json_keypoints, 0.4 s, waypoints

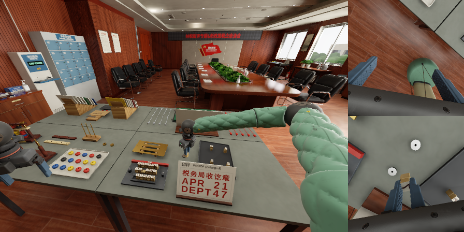R 700 -280 120, 0 -1 -100, 44 -90 1, 15. L 593 431 293, 0 0 -100, 0 -100 0, 110. Camera 149 -25 731, 84 -25 -48, -28 -96 0
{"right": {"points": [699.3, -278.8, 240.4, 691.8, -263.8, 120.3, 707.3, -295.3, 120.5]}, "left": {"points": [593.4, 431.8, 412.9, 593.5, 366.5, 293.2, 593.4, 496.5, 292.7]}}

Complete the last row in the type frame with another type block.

{"right": {"points": [691.0, -129.8, 240.0, 684.5, -123.0, 119.9, 698.1, -137.8, 120.0]}, "left": {"points": [593.7, 432.5, 412.6, 593.8, 367.2, 292.7, 593.7, 497.2, 292.4]}}
